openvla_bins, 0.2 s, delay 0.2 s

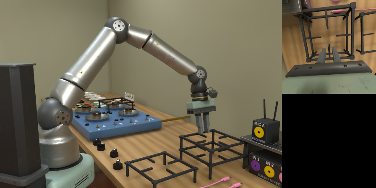R 251 146 1070, 12 99 -1, -88 10 -47, 21. Base. Camera 1307, -1 -99 -17

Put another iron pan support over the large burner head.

128 131 128 128 128 128 50 128 128 128
